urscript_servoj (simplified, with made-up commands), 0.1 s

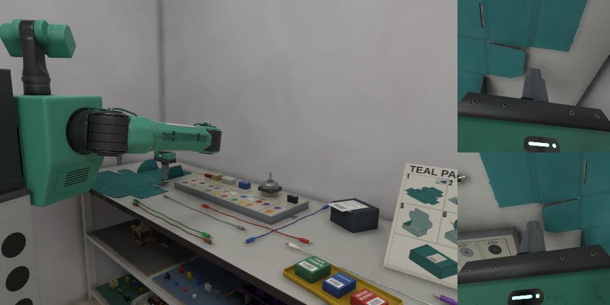R joints 81 19 -88 82 81 -87 81, 643 -41 834, 0 0 -100, 32 95 0, 0. L joints 83 31 -89 47 87 -84 -3, 785 359 835, 0 1 -100, 32 95 1, 0. Torso joints 564. Base. Camera -639 -919 1254, 90 39 -19, 40 -92 1
right: servoj([1.4096, 0.3322, -1.5364, 1.4250, 1.4179, -1.5244, 1.4168])
right: rq_move(255)
left: servoj([1.4541, 0.5457, -1.5501, 0.8283, 1.5137, -1.4685, -0.0461])
left: rq_move(255)
set_torso([0.564])
set_base([0.000, 0.000, 0.0000])

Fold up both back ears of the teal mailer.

right: servoj([1.3828, 0.3302, -1.5675, 1.4092, 1.4013, -1.4807, 1.4079])
left: servoj([1.4165, 0.5298, -1.5528, 0.7924, 1.5074, -1.4292, -0.0659])
set_base([0.000, 0.000, -0.0002])
